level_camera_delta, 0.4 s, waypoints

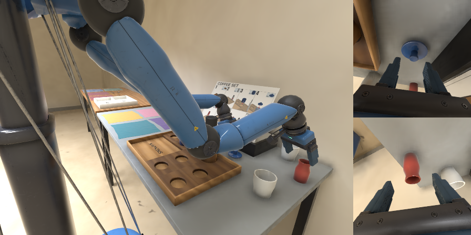R 472 312 558, 47 87 16, -31 0 95, 82. L 293 366 759, 29 88 -37, 79 0 62, 49. Base. Camera 1233, 1 30 96, 100 -2 0

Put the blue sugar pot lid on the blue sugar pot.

R500500500500500500500 L514530486 B500500500
